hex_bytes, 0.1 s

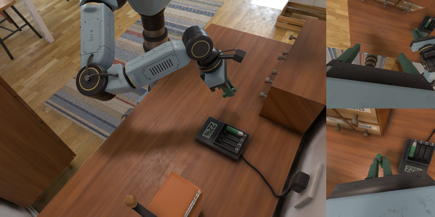R 154 541 468, 50 86 -7, -15 1 -99, 13. L 223 300 675, 0 100 0, -57 0 -82, 110. Camera 640, -8 79 60, 99 11 0

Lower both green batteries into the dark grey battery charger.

8168DD8037B675F876E94800800800800800800000
